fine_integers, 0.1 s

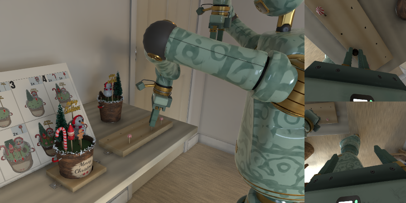R 279 -222 1171, 0 0 -100, -17 -99 0, 110. L 467 -29 897, 21 6 -98, 32 -95 0, 17. Camera 240 799 1289, 25 -91 -34, -96 -29 5
27859,-22193,117148,-31296,2697,-27,11000,46679,-2854,89720,-30528,-4972,-3375,1733

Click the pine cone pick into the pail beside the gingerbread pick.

27869,-22199,117146,-31295,2697,-26,11000,46627,-2884,90269,-30522,-4967,-3374,0
